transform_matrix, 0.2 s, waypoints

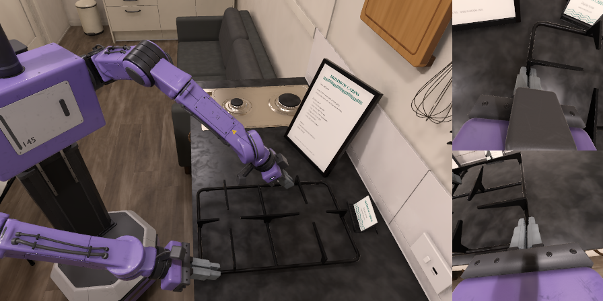R 714 38 39, 61 61 -50, 71 -71 -1, 8. L 708 394 39, 45 45 -77, 71 -71 0, 8. Camera 922 -186 743, -44 56 -70, 77 63 2
right matrix: 0.360 0.707 0.609 0.714 0.353 -0.707 0.613 0.038 0.864 -0.006 -0.504 0.039; gripper: 0.008
left matrix: 0.549 0.706 0.447 0.708 0.544 -0.708 0.450 0.394 0.634 -0.004 -0.773 0.039; gripper: 0.008

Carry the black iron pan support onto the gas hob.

right matrix: 0.352 0.708 0.612 0.713 0.351 -0.706 0.615 0.037 0.868 -0.002 -0.497 0.054; gripper: 0.000
left matrix: 0.542 0.707 0.455 0.706 0.542 -0.707 0.454 0.392 0.643 0.001 -0.766 0.055; gripper: 0.000
